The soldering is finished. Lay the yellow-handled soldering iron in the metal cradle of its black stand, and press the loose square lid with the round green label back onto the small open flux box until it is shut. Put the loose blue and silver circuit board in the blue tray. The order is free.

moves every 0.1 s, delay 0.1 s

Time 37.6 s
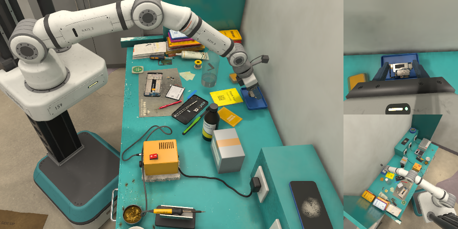C548 R588706468553585503511497401066e477610459

hold
hold
hold
hold
R500505499
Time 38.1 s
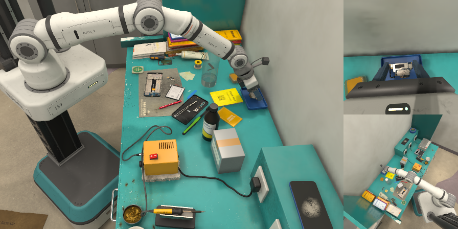C548 R589708469554584503511496401066e477613459

R501510499500499501500
R501511499
R501508499
R499506500
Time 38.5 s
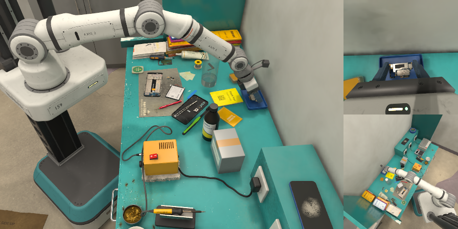C548 R589712468553585503512497401066e478616459

R500503500
R500501500
hold
hold
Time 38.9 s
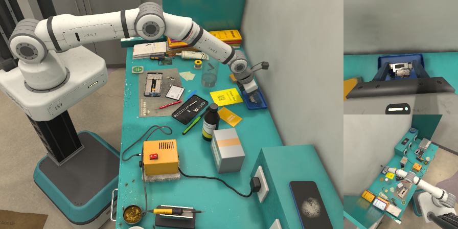C548 R589714468553585503512497401066e478618459

R500499500500500500510
R500499500500500500506
hold
hold
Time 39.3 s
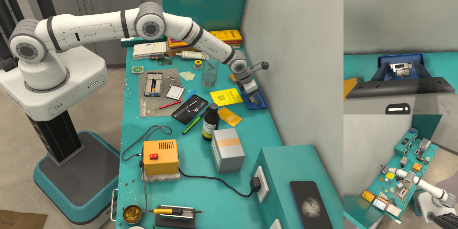C548 R589713468553585503512497401072e478618459

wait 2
R496491499500501501510
R490482497500503501500
R477476494500506501500
R465476490500509502500
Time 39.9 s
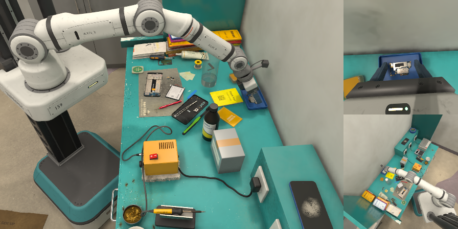C548 R587710468552585502510497401080e477612459

R457478488500511503500
R452482488501511504500
R449484489501511504500
R448485490501511504500
